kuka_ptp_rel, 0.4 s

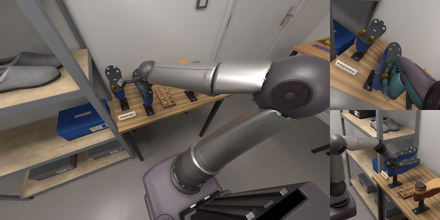R joints 89 21 108 117 -49 41 47, 471 36 167, 0 0 -100, 100 -5 0, 5, tips 14 33 106, 18 62 108, 7 44 65, -10 40 58, -21 40 53. Torso joints 508. Base. Camera 9 123 626, 56 -25 -79, -40 -91 0

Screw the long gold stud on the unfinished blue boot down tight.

GRIP(13.1)
SET_thumb({thumb_x -1.1, thumb_y -6.5, thumb_z 1.5})
SET_index({index_x -0.5, index_y 6.8, index_z 0.9})
SET_ring({ring_x 0.3, ring_y -0.2, ring_z 1.0})
SET_little({little_x -0.5, little_y -1.1, little_z 1.0})
